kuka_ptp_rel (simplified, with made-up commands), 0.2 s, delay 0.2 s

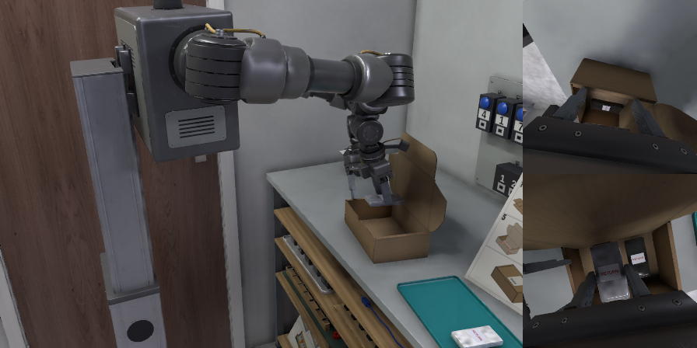R joints 81 0 -112 72 -66 -18 -4, 586 -48 127, 28 -7 -96, -23 -97 0, 50. L joints 68 4 -86 35 -65 13 16, 600 43 91, -10 -46 -88, 98 -22 0, 80. Torso joints 928. Base. Camera -162 -1043 707, 33 86 -39, 93 -37 -4

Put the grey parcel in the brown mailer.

R: PTP_REL {A1 -3.95, A2 -1.39, A3 -2.02, A4 -5.42, A5 4.03, A6 -0.72, A7 -3.44}
R: GRIP(47.9)
L: GRIP(80.2)
